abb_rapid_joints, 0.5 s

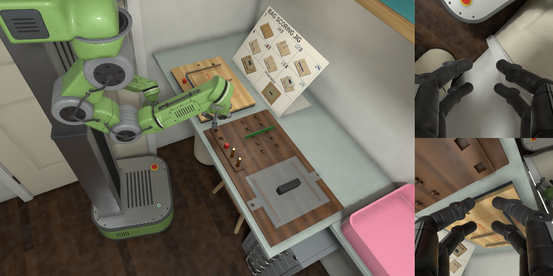R joints -2 -43 72 87 72 -131 -106, 411 -87 986, 17 41 -90, -96 29 -4, 21, tips 18 -18 146, 18 19 146, -18 18 146, -18 -18 146. L joints 6 -39 19 73 153 63 130, 169 241 601, -2 13 -99, -84 53 9, 29, tips 18 23 147, 18 -22 147, -18 -22 147, -18 23 147. Torso joints 775. Base. Camera 166 -769 1817, 18 55 -81, 98 -20 8
T_ROB_R: MoveAbsJ [-1.5,-42.7,72.0,87.0,72.2,-130.9,-106.0], vmax, fine, tool0;
T_ROB_R: g_MoveTo 21.1;
T_ROB_R: Set_thumb [18.3,-18.4,146.2];
T_ROB_R: Set_index [18.4,18.6,146.5];
T_ROB_R: Set_middle [-18.4,18.0,146.2];
T_ROB_R: Set_ring [-18.4,-18.3,146.3];
T_ROB_L: MoveAbsJ [5.8,-39.4,19.4,73.4,153.2,63.3,130.0], vmax, fine, tool0;
T_ROB_L: g_MoveTo 29.4;
T_ROB_L: Set_thumb [18.4,23.0,146.6];
T_ROB_L: Set_index [18.4,-22.4,146.6];
T_ROB_L: Set_middle [-18.4,-22.4,146.6];
T_ROB_L: Set_ring [-18.4,22.9,146.6];
Set_torso [774.6];
Set_base [0.0,0.0,0.0];

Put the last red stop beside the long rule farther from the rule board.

T_ROB_R: MoveAbsJ [6.1,-33.5,79.0,67.5,87.9,-151.6,-117.6], vmax, fine, tool0;
T_ROB_R: g_MoveTo 21.2;
T_ROB_R: Set_thumb [18.3,-18.6,146.2];
T_ROB_R: Set_index [18.4,18.8,146.7];
T_ROB_R: Set_middle [-18.4,17.7,146.3];
T_ROB_R: Set_ring [-18.4,-17.7,146.4];
T_ROB_L: Set_thumb [18.4,22.6,146.3];
T_ROB_L: Set_index [18.4,-22.7,146.4];
T_ROB_L: Set_middle [-18.4,-22.7,146.4];
T_ROB_L: Set_ring [-18.4,22.5,146.2];
